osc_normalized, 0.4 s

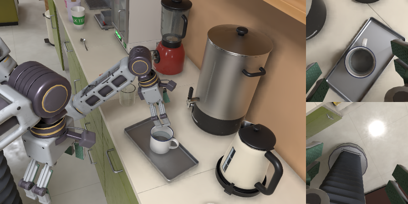R 508 12 342, 0 0 -100, 0 -100 0, 112. L 595 471 180, 38 14 -91, 35 -94 0, 112. Camera 797 -277 873, -24 73 -64, 93 37 8

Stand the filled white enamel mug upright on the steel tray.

[0.000, 0.002, 0.000, 0.000, 0.000, 0.000, -1.00, -0.001, 0.009, 0.127, -0.030, 0.066, -0.001, -1.00]
